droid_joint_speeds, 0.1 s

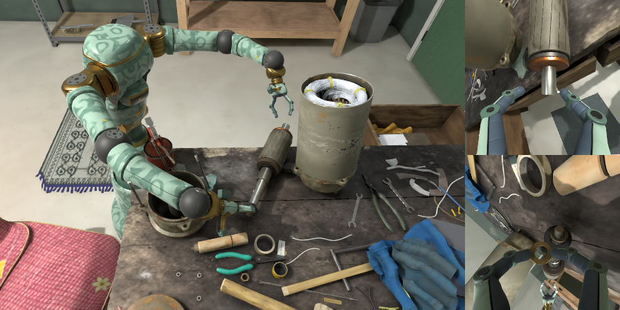R joints 105 36 -112 35 -28 57 -33, 622 -248 978, 52 56 -65, -76 -4 -64, 19, tips 0 -17 85, 0 13 85. L joints 89 40 -70 74 -89 59 -159, 581 129 989, 50 -50 -71, -82 0 -57, 40, tips 0 26 96, 0 -25 97. Torso joints 314. Camera 736 -623 1668, -25 59 -77, 90 44 4

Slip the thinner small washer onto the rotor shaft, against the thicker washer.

[-0.06, 0.00, 0.02, 0.01, 0.01, -0.04, -0.03, 0.96, 0.000, 0.000, 0.000, 0.000, 0.000, 0.000, 0.00, 0.00, 0.00, 0.00, 0.00, 0.00, 0.00, 0.52, 0.000, 0.000, 0.000, 0.000, 0.000, 0.000, 0.000]
